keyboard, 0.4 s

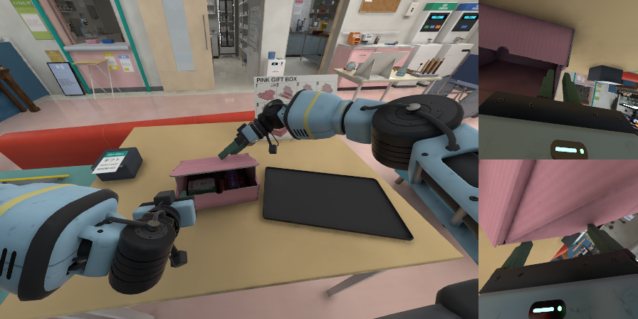R -37 357 435, -76 62 -20, -26 -57 -78, 108. L -164 359 257, -15 53 83, -99 0 -17, 18. Base. Head -9 41. Camera 1248, 0 66 75, 100 0 0

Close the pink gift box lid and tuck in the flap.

L> d20 r10 s26 k16 l3
